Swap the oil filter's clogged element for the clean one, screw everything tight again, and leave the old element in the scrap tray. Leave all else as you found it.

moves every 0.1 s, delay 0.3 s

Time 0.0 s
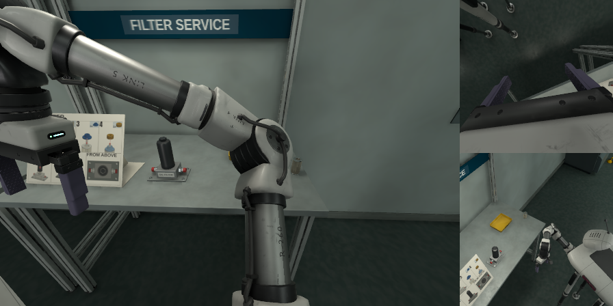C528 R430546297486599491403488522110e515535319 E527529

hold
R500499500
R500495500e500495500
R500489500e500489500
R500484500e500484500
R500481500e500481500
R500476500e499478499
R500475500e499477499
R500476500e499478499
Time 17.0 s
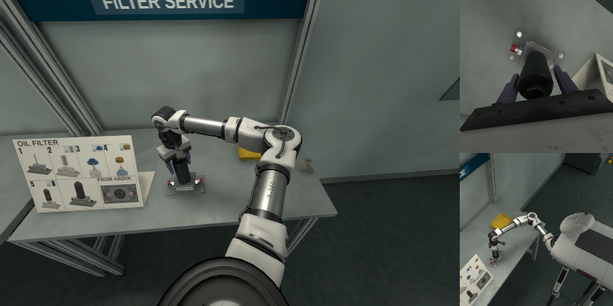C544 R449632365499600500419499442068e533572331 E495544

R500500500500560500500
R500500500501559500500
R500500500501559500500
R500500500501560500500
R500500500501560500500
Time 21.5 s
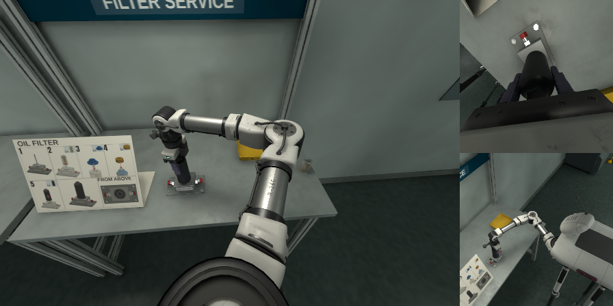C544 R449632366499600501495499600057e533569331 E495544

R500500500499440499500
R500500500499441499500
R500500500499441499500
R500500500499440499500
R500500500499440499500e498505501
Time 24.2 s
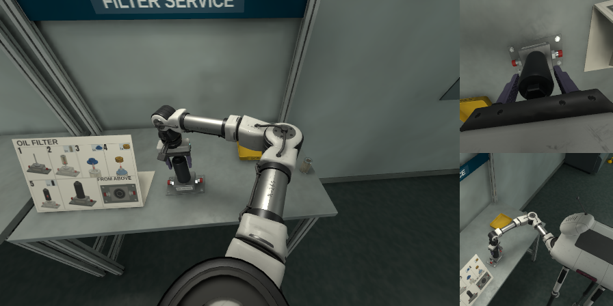C544 R449631366500600501401500512068e533570331 E495544

R500500500500559500500e500498500
R500500500501559500500
R500500500501560500500
R500500500501560500500
R500500500500559500500
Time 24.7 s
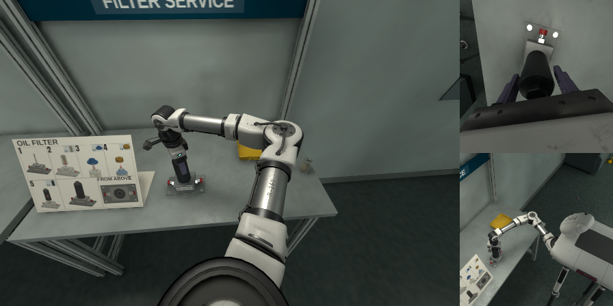C544 R449632366500600500467500594068e532569331 E495544

R500500500500559500500e499497500
R500500500501560499500
R500500500501560499500
R500500500501559500500
R500500500501559500500
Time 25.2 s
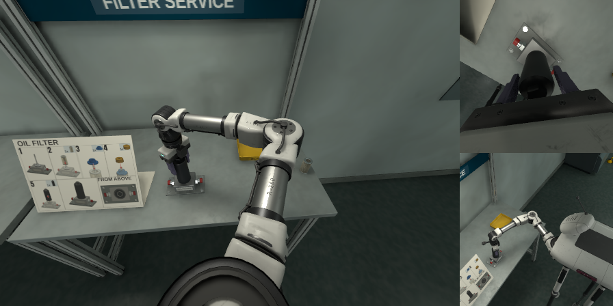C544 R449632365500600500570500571068e532566331 E495544

R501500500500560500500e499497500
R500500500500560500500
R500500500501559500500
R500500500501559499500
R500499500500558499500
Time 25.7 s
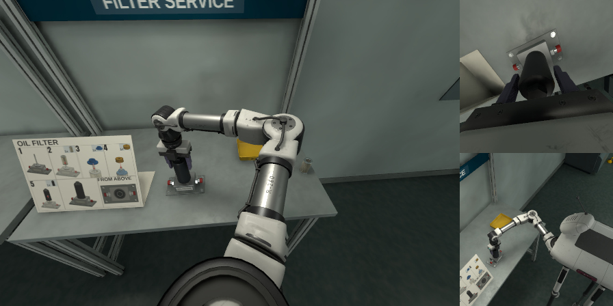C544 R449632365500600499595500468068e532563331 E495544

R500500500500552500500
R500500500501542500460
R500500500500524500460
R500500500500508500460
R500500500500501500460
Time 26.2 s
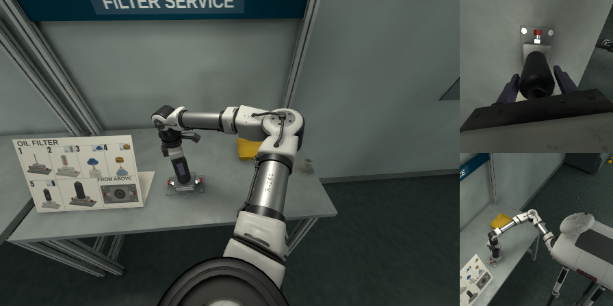C544 R449632365500600500522500402068e531559330 E495544

R500500500500497500490
R500500500499483500490
R500500500499467500490e502509501
R500500500499453500500
R500500500499444500500
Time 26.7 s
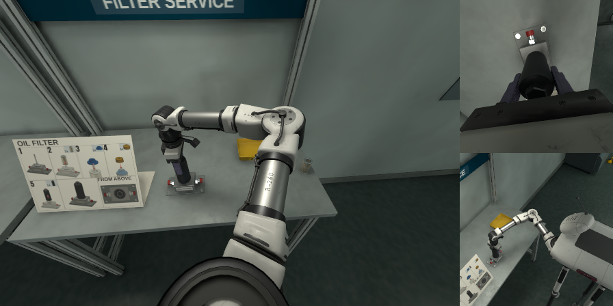C544 R449632365500600500513500401057e531559330 E495544

R500500500498441500500
R500500500498441500500
R500500500498441500500
R500500500498440499500
R500500500498440499500
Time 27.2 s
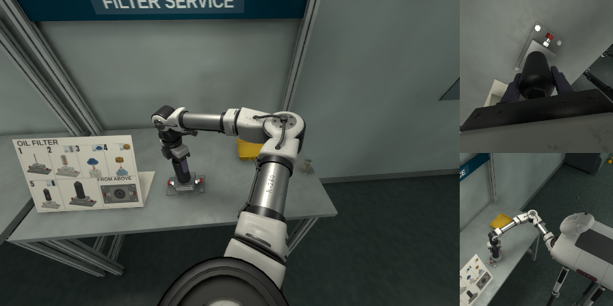C544 R449632366500600501588501452057e532563330 E495544

R500500500498440499500
R500500500498440499500
R500500500499441499500
R500500500499441499500
R500500500499440499500
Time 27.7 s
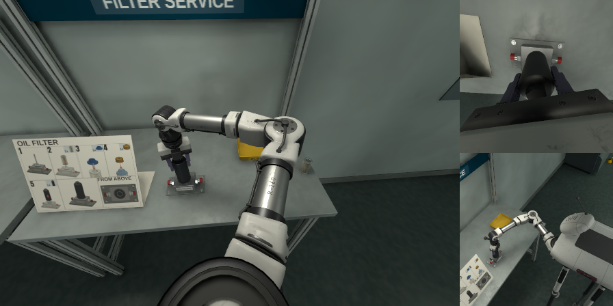C544 R449632366499600501581500558057e533566331 E495544

R500500500499440499500
R500500500499440499500e499506501
R500500500499441499500
R500500500499441499500
R500500500499440499500
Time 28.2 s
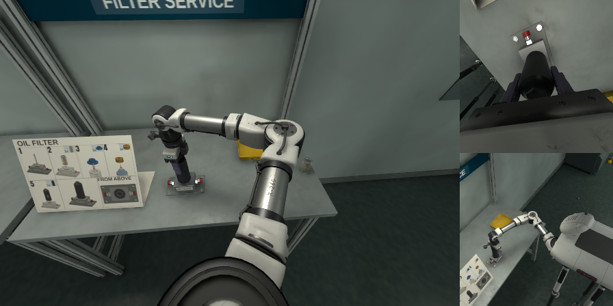C544 R449631366499600501473499596057e533569331 E495544

R500500500499440499500
R500500500499440499500
R500500500499440499500
R500500500499441499500
R500500500499442499500
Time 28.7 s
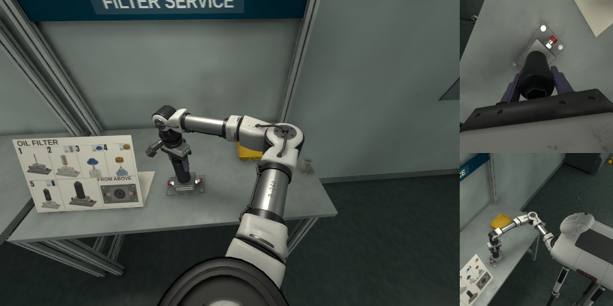C544 R449631366499600501404499529057e533571331 E495544

R500500500499448499500
R500500500499459499500
R500500500499476499500
hold
hold
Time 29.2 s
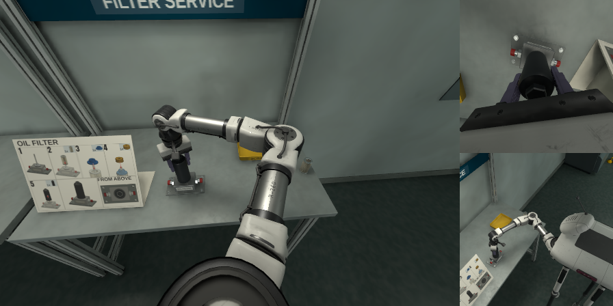C544 R449631366499600500430499429057e533572331 E495544

hold
R500500500499500499511
hold
hold
hold
hold
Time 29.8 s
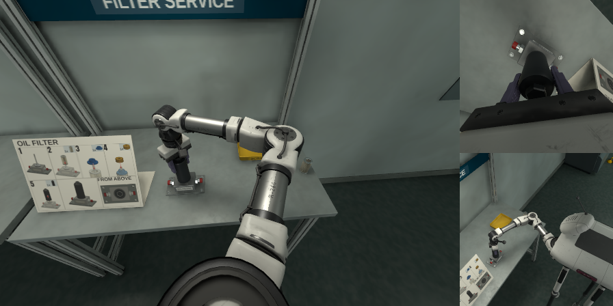C544 R449631366499600500436500423061e533572331 E495544

hold
R500500500500509500500
R500500500501524500500e500501500
R500500500501538499500
R500500500500549499500
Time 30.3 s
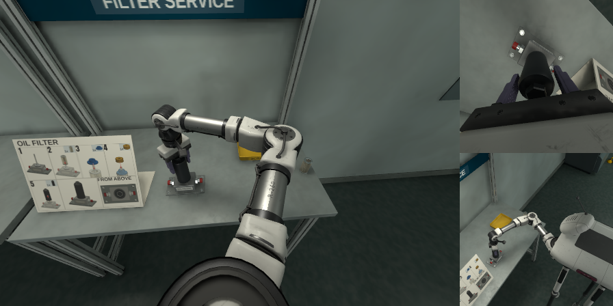C544 R449631366499600500432499427068e533572331 E495544

R500500500500555500500
R500500500501557500500
R500500500501558500500
R500500500501557500500e500499500
R501500500501557500500
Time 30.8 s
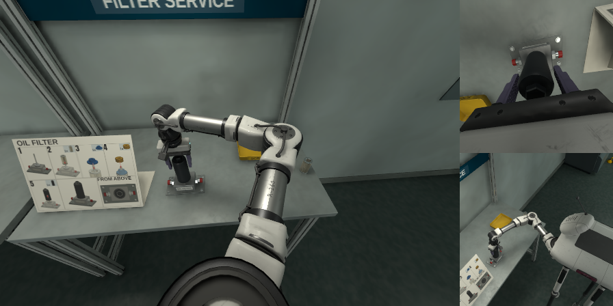C544 R449631366500600500400500508068e532570331 E495544

R501500500500557500500
R500500500500557500500
R500500500501557500500
R500500500501557499500
R500500500500558500500e500498500
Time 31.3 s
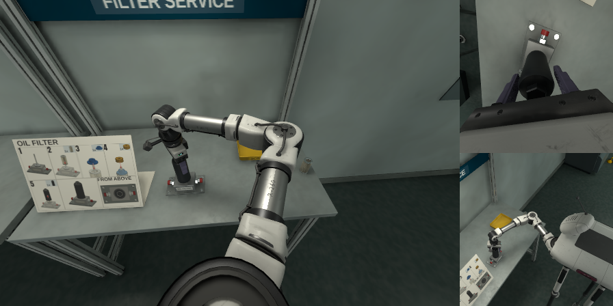C544 R449631366500600500469500595068e533569331 E495544

R499500500500553500500
R500500500501545500500
R500500500501532500460
R501500500500515500460
R500500500500503500460
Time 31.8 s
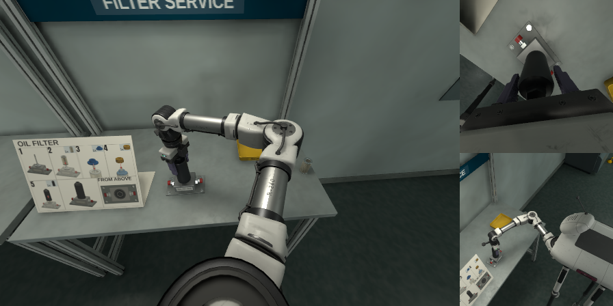C544 R449632366500600500554500584068e532567331 E495544

hold
R500500500500500500460
R500500500500500500490
R500500500500491500490
R500500500500476500490
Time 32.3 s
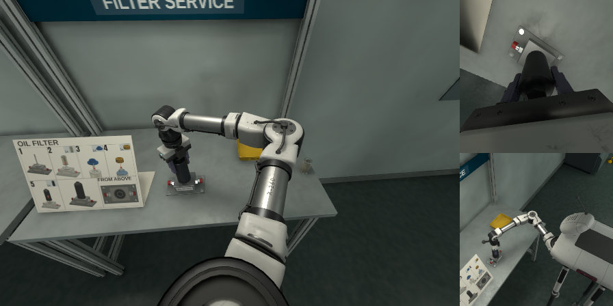C544 R449632365500600500565500576057e532567331 E495544

R500500500499461500500
R500500500499450500500
R500500500499445500500
R500500500499444500500
R500500500499443500500
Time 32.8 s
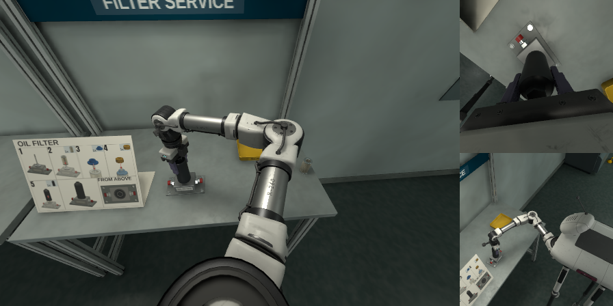C544 R449632366500600501507499600057e532568331 E495544

R500500500498443500500e499507501
R500500500498443499500
R500499500498443499500
R500498500498442499500
R500498500498442499500
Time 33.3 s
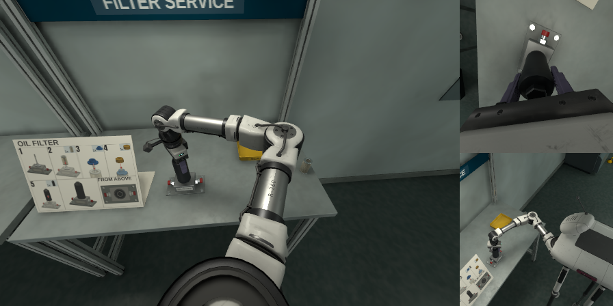C544 R449632366499600501416499554057e533570331 E495544

R500497500498443499500
R500496500498443499500
R500497500499447499500
R500499500500455500500
R500499500500468500500
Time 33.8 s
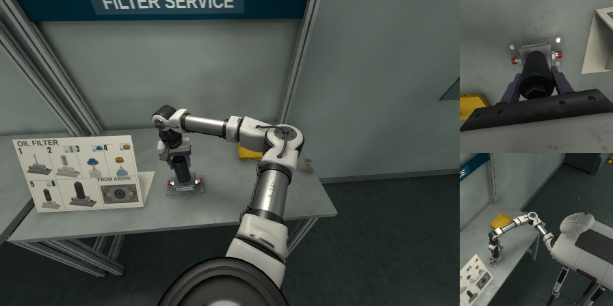C544 R449631366500600500408500462057e533571331 E495544

R500499500500485500500
hold
hold
R500487500
R500475500e498490500
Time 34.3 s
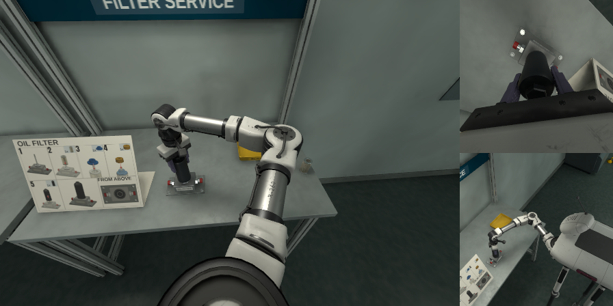C544 R449631366500600500436500423057e533572331 E495544

R500464500e499486499
R500458500
R500455500
R500456500
R499460499500503500500
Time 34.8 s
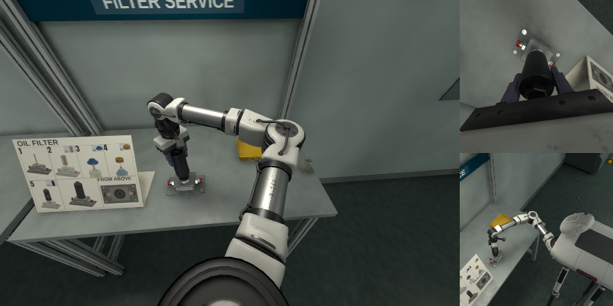C544 R449614366500600500436500424057e532565331 E495544

R497468496500508500500
R492484485500519500500
R486500473500530500500
R480513463500537500500
R476522457500540500500
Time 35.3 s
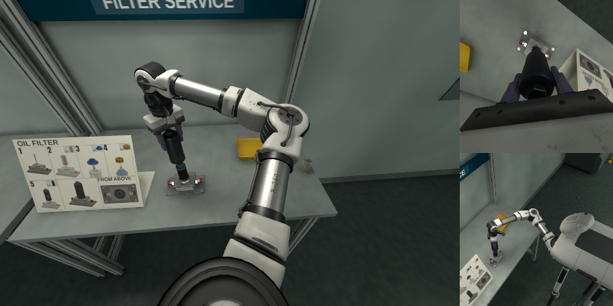C544 R447599363500600500425500434057e530556329 E495544

R477530457500543500500
R479536460500544500500
R483543468500545500500
R486549475500546500500
R491552483500544501500
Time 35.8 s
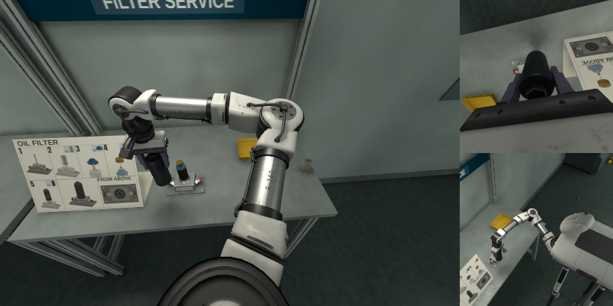C544 R436612341500600500400500503057e526554331 E495544

R495551489501540500500
R498541495501529500500
R499528498500518500500
R500514500500509501500
hold
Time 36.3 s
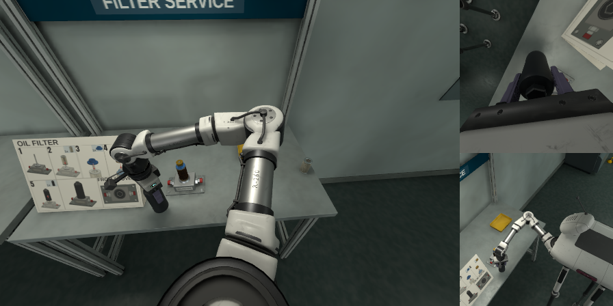C544 R432639332500600500428500569057e520561334 E495544

hold
hold
R500504500
R500508500
R500507500
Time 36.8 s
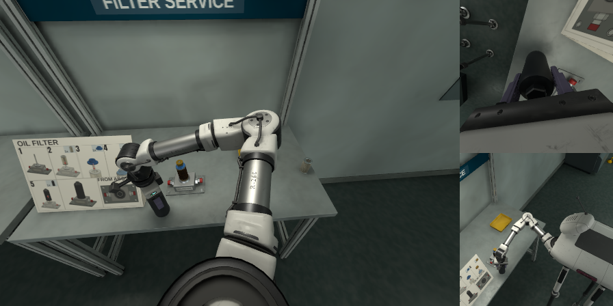C544 R432642332500600500434500575057e520563334 E495544

R500504500
hold
R500500500
hold
hold
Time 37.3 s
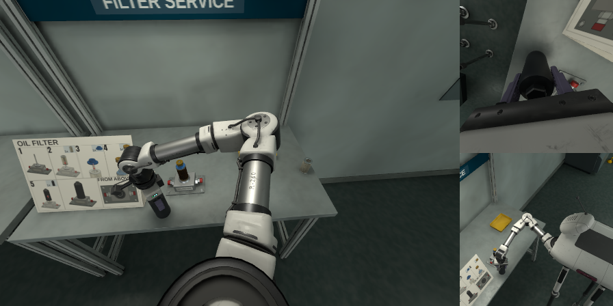C544 R432645333500600500434500575057e520565335 E495544

R500500500500500500523
hold
hold
hold
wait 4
R500488500
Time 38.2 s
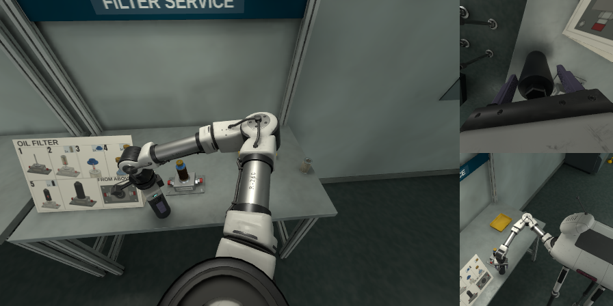C544 R432645333500600500434500575080e520565335 E495544

R500474500
R500463500
R500459500500503500500
R501469503500517500500
R503482506500532500495
R505489510500544500500
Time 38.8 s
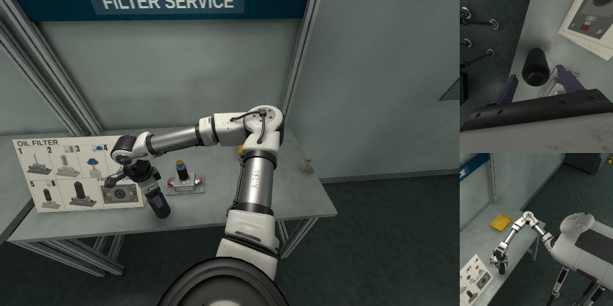C544 R432631333499600500435499576080e521557333 E495544

R507490513500550500491
R508491515500553500500
R509493517500553500495
R510494518500553500500e507501498
R510494518500553500495e507504499
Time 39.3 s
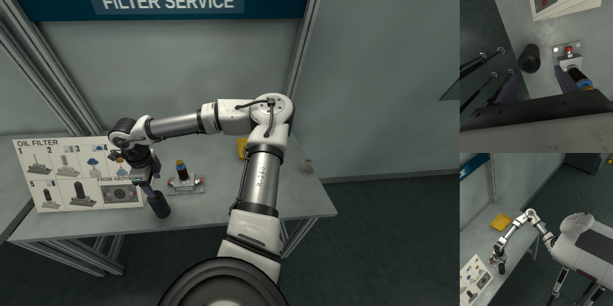C544 R434624338499600500510500600071e524550330 E495544

R510494518500553500500
R510495519501552500495e505494496
R511495519501552499500e505496497
R511496519500553499496e506506500
R510496519500553500500e505506500
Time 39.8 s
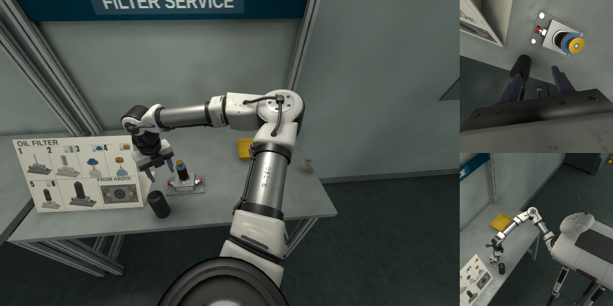C544 R440621348499600500588501547056e527548328 E495544

R510497519501553500496e503498498
R510497518501553499500e501495498
R509498517501553500496e504504500
R508501516500553500500e503504500
R508502514500552500500e500497499
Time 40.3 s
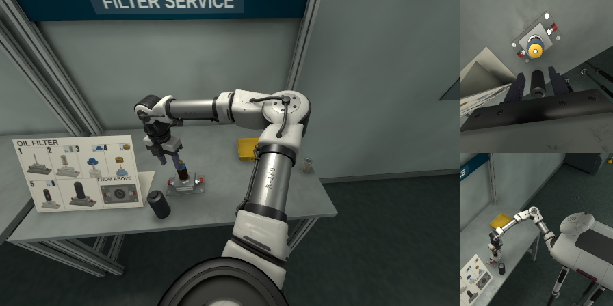C544 R445618359500600500582500443044e530548328 E495544

R506504511501547499500
R504507507501540499500
R502513504500524500500
R501517501500509500500
R500514500500502500500
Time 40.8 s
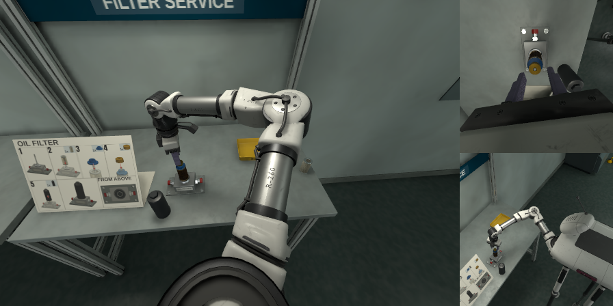C544 R449621365500600501511501401044e529547327 E495544

R499508500500500500460
R500504500500500500460
R500501500500500500460
R501500500
hold
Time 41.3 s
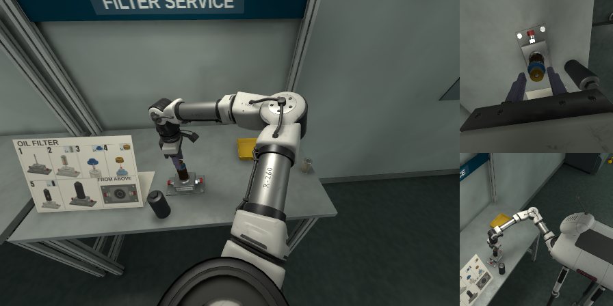C544 R449626366500600500507500400044e529550328 E495544

R500500500500499500469
hold
hold
hold
hold
R500500500500483500500
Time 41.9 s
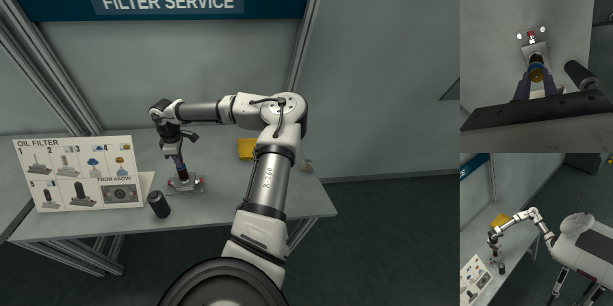C544 R449626365500600500508500400024e529550328 E495544

R500500500500466500500
R500500500500452501500
R500500500499444501500
R500500500499440500500
R500500500499440500500
R500500500499440500500
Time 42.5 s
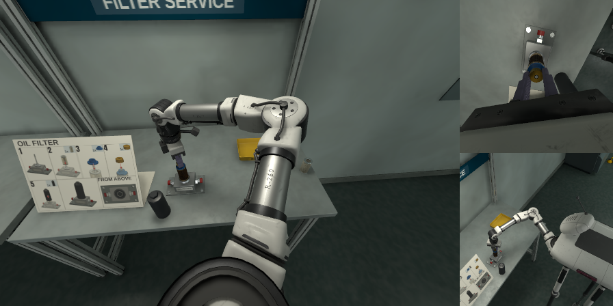C544 R449626365500600501567500425024e530553329 E495544

R500500500499440500500
R500500500499441500500
R500500500498441500500
R500500500498440500500
R500500500499440500500
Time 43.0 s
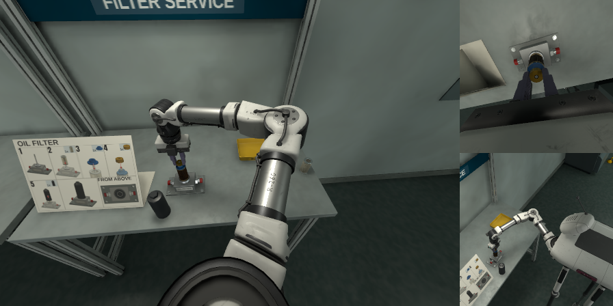C544 R449626366499600501596500527024e532559330 E495544

R500500500499440500500
R500500500499441500500e500512502
R500500500499441500500
R500500500499440500500
R500501500498440500500
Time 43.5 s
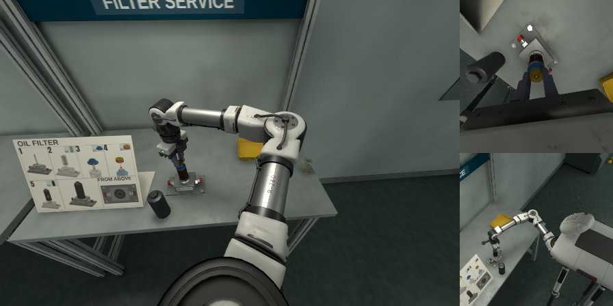C544 R449626365500600500507500600024e532563330 E495544

R500501500498440500500
R500501500498440500500
R500501500499441500500
R500501500499441500500
R500501500499440500500
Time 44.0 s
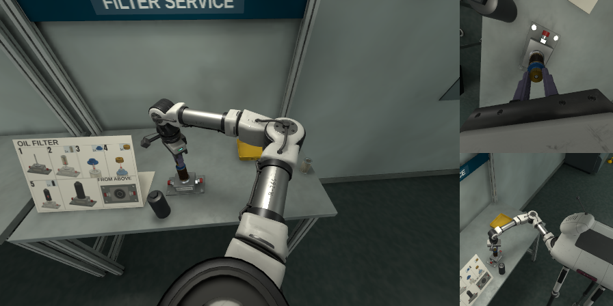C544 R449626365500600500419500559024e533567331 E495544

R500501500499440500500
R500501500499442499500
R500501500499449499500
R500501500499458499500
R500501500499476500500
